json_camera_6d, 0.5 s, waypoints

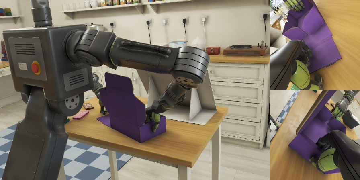R 75 169 1118, 3 93 35, -72 -23 65, 4, tips 15 40 123, 20 59 125, 4 58 124, -12 56 121, -28 56 109. L -147 142 1413, 16 96 21, -68 -5 73, 30, tips 16 -16 107, 16 -78 108, 6 -44 75, -10 -40 66, -21 -39 60. Base. Camera 1335, -8 -95 -29
{"right": {"position": [0.075, 0.169, 1.118], "rotation": [-0.689, 0.275, -0.671, -0.724, -0.225, 0.652], "gripper": 0.004, "thumb": [0.015, 0.040, 0.123], "index": [0.020, 0.059, 0.125], "middle": [0.004, 0.058, 0.124], "ring": [-0.012, 0.056, 0.121], "little": [-0.028, 0.056, 0.109]}, "left": {"position": [-0.147, 0.142, 1.413], "rotation": [-0.714, 0.265, -0.648, -0.681, -0.048, 0.731], "gripper": 0.030, "thumb": [0.016, -0.016, 0.107], "index": [0.016, -0.078, 0.108], "middle": [0.006, -0.044, 0.075], "ring": [-0.010, -0.040, 0.066], "little": [-0.021, -0.039, 0.060]}, "base": [0.000, 0.000, 0.000]}

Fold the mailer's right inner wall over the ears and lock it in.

{"right": {"position": [0.076, 0.171, 1.118], "rotation": [-0.688, 0.276, -0.671, -0.725, -0.223, 0.652], "gripper": 0.000, "thumb": [0.013, 0.059, 0.114], "index": [0.020, 0.045, 0.119], "middle": [0.004, 0.054, 0.122], "ring": [-0.012, 0.053, 0.120], "little": [-0.028, 0.056, 0.109]}, "left": {"position": [-0.135, 0.146, 1.400], "rotation": [-0.705, 0.266, -0.657, -0.689, -0.036, 0.724], "gripper": 0.030, "thumb": [0.015, -0.015, 0.107], "index": [0.016, -0.078, 0.107], "middle": [0.006, -0.044, 0.075], "ring": [-0.010, -0.040, 0.067], "little": [-0.021, -0.039, 0.060]}, "base": [0.000, 0.000, 0.000]}
